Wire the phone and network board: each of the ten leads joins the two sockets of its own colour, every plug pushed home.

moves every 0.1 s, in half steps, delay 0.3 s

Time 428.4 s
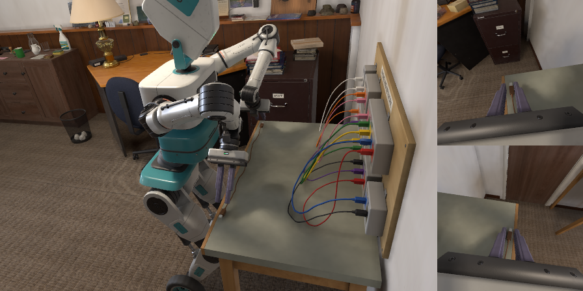C532 R482685453479574436405500531022e489587438 L531685600521574564595500468022e545593613

R498526502e510534493 L500530500
R500522500e505530490 L500524500500502500500
R500512500e501518492 L500514500
R500504500
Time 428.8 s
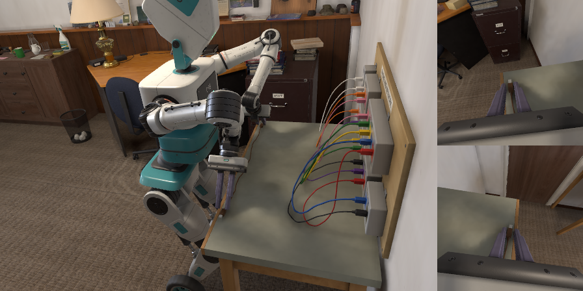C532 R482692453479574436405500531022e493593439 L531692600521574564595500468022e547598610

hold
R500500500500500500478 L500498500498500500478
hold
hold
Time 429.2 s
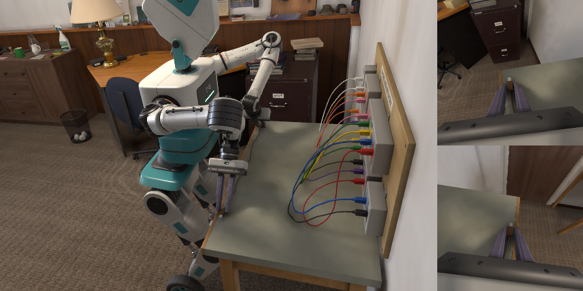C532 R482695453479574436405500531022e494597438 L531695600522574564595500468022e548600609

hold
hold
hold
hold
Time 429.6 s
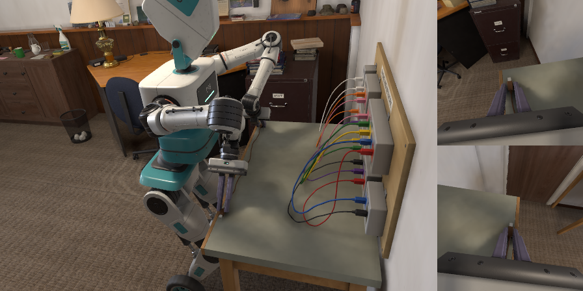C532 R482695453479574436405500531014e494597438 L531695600522575563595500468014e547600610

hold
R500482502 L500470498
R502460502 L500438496e483450515
R502442504 L510416493500506500500
R504432504500498500500 L523406490502514500500
R516430507500492500500 L539418485502524500500
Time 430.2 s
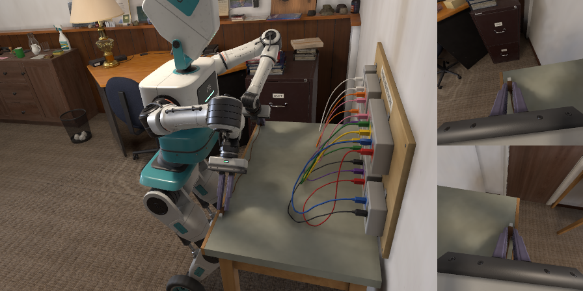C532 R482692454480574436405500531014e493596438 L531690599522575563595500467014e547598610

R529434512498486500500 L553434480502534500500
R543446515498480502500 L561448478502538500500
R551460519500474502500 L559454476502538500500
R555466520500474500500e504474526 L556456472500538498500
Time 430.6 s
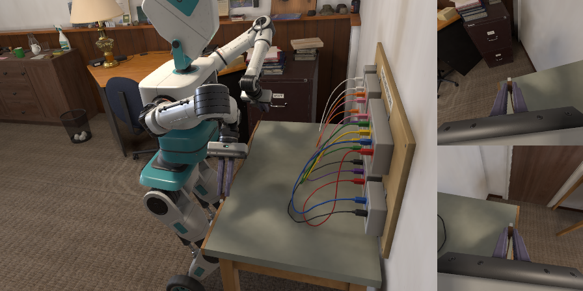C532 R485677455483575436404500526014e487586436 L537671597530575559589500454014e540585617

R556468522500474498500 L554458470500538498500
R556470524500472498500 L554458470500536500500e476484530
R556470524500472500500 L552456468500536500500
R556470524500474500500e496466530 L548456465500538498500
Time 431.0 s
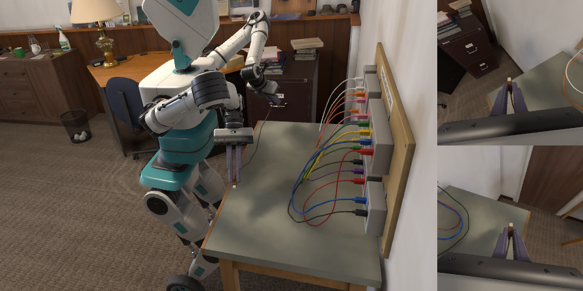C532 R496668459495574433400500508014e486580440 L550661591546574548572500431014e536580624

R554470526500474500500e492460535 L546458465500538498500
R554468528500472498500e494476524 L544458465500538500500
R554470530500472498500e497488514 L542456463500538500500
R554470530500474500500e501490514 L540456461500538500500
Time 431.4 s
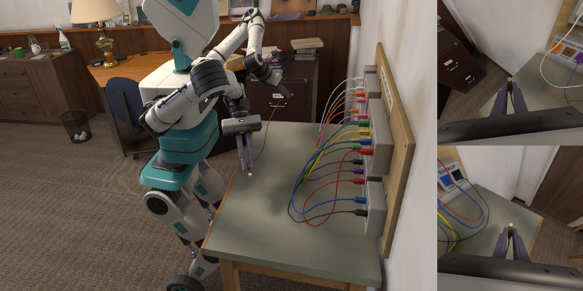C532 R509661465508574434401500487014e486575445 L562651583558574533550500413014e531578631

R554470532500474500500 L538456461500538500500
R554470534500472500500 L535458460500538500500
R552470535500472500500 L531458458500536498500
R552470535500474498500 L529456460500536498500
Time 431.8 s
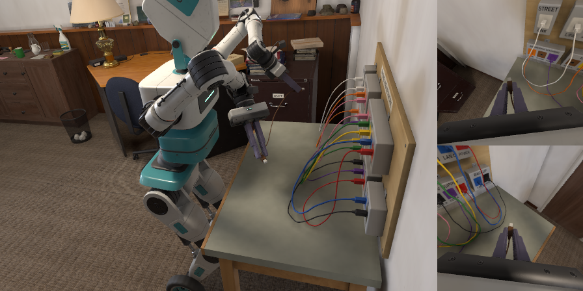C532 R520654472522574437406500467014e485570450 L571642575565575515523500403014e527578638

R551470537500474498500 L531456460500538500500
R551468539500474500500 L539456455498538500500
R551468539500472500500 L551456453500536500500
R549470539500472498500 L567462455500526498500e513496479
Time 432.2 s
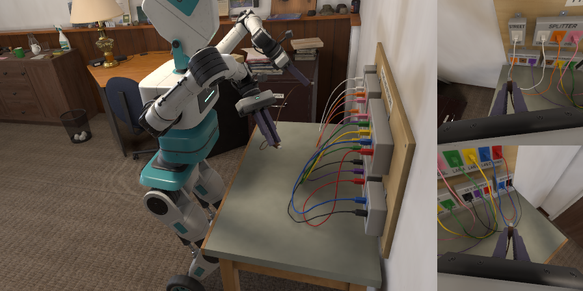C532 R532647479535574443415500448014e486569452 L578632566567574497494500400014e525580643

R549470541500474498500 L581472459500516498500e520494467
R549470543500474500500 L588484464500508498500e527496458
R547470543502472500500 L586502470e531502456
R545470545502472500500 L561540480e526514472
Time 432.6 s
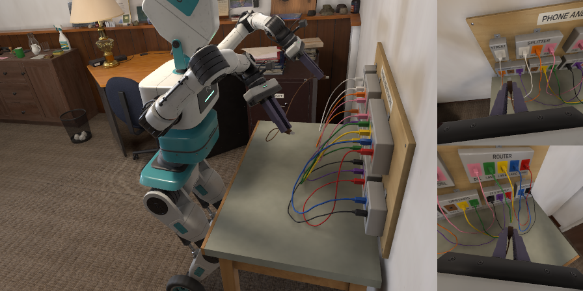C532 R545639490547574452429500430014e487569455 L593622555564575480471500404014e528581639

R543468545500474500500 L535576490e521526491
R543470547500474498500 L518594497e518532501
R541470545500472498500 L508598497e516534503
R537472542500474500500 L506594498e516534501
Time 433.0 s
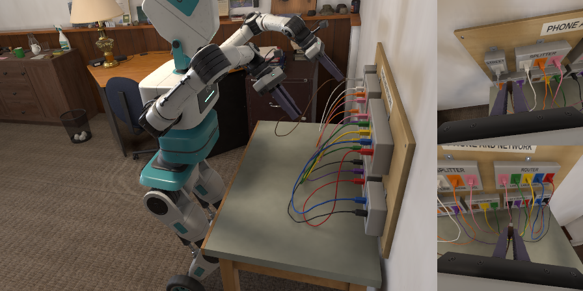C532 R554633498555575462443500418014e487568456 L606627550564574480470500405014e533582633

R533474540500478500500 L510590499e518534497
R524480530500484498500 L516586501e518532493
R515488519500490498500 L522578501e516530493
R513490513502492500500 L530562496
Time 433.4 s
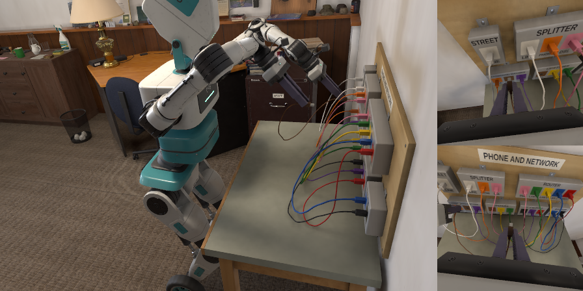C532 R563627508561575473460500408014e489569458 L609648550564574480470500405014e537589632

R511492513500492500500 L534546492
L522524495
R500498502 L506506500
hold
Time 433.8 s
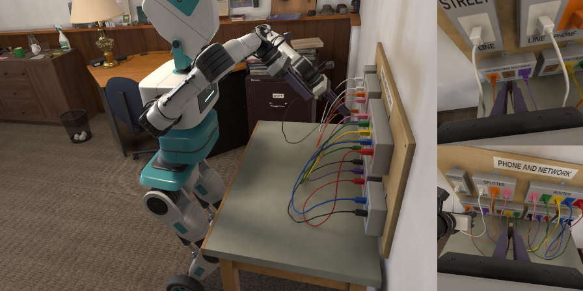C532 R566624512563574479468500405014e490569460 L615664549564574480470500405014e541596630

hold
hold
hold
R500500500
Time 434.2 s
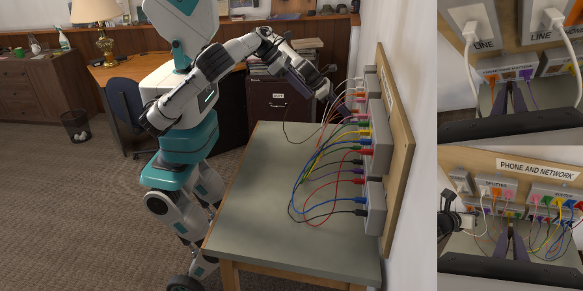C532 R567623513564574479469500405014e490569460 L617666549564574480470500405014e542598628

hold
hold
hold
hold
